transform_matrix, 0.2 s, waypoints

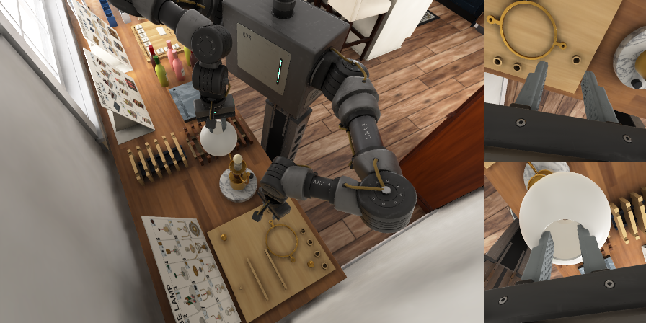R 377 37 422, 0 0 -100, 83 -56 0, 30. L 399 306 215, 0 0 -100, -20 -98 0, 41. Base. Camera 678 430 1079, -36 -33 -87, -69 72 0
right matrix: 0.561 0.828 -0.004 0.377 0.828 -0.561 0.000 0.037 -0.002 -0.003 -1.000 0.422; gripper: 0.030
left matrix: 0.979 -0.204 -0.003 0.399 -0.204 -0.979 0.000 0.306 -0.003 0.000 -1.000 0.215; gripper: 0.041
base: 0.000 0.000 0.000

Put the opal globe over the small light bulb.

right matrix: 0.561 0.828 -0.001 0.348 0.828 -0.561 0.000 0.078 -0.001 -0.001 -1.000 0.413; gripper: 0.038
left matrix: 0.979 -0.204 -0.002 0.398 -0.204 -0.979 -0.001 0.307 -0.002 0.001 -1.000 0.215
